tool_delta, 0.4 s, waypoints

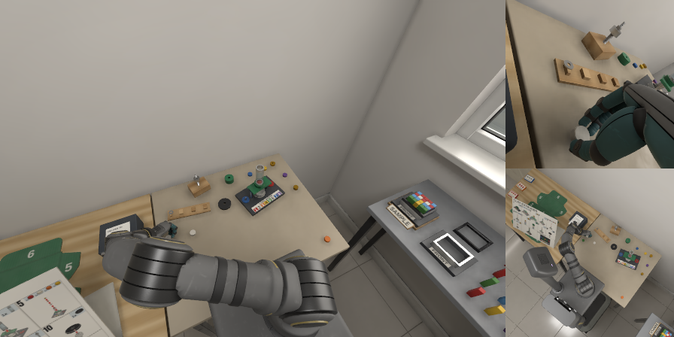R -307 726 323, -1 100 4, 52 -3 85, 16, tips 13 24 104, 17 53 106, 3 52 105. Base. Camera 749, 0 74 67, 100 0 0

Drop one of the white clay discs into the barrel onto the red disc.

R484538419500500500485t501506498i500496499m500498499 B500500500
